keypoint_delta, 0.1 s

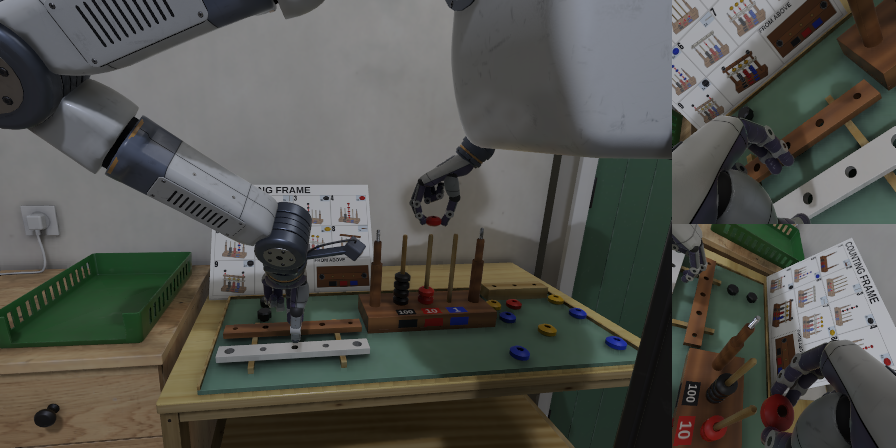R 212 177 752, 0 100 0, -94 0 33, 26, tips 15 26 124, 24 68 125, 6 67 125, -10 42 56, -22 42 51. L -66 334 578, 0 100 0, 12 0 -99, 46, tips 15 -16 124, 24 -77 125, 7 -77 125, -10 -40 66, -22 -39 60. Base. Camera 411, 0 25 97, 100 -2 0

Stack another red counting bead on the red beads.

R493503487486500504516500497t501513497i499494498m500494498r499500500l500500500 L500500500501499496500499505t500500500i500499500m500500500r500500500l500500500 B500500500
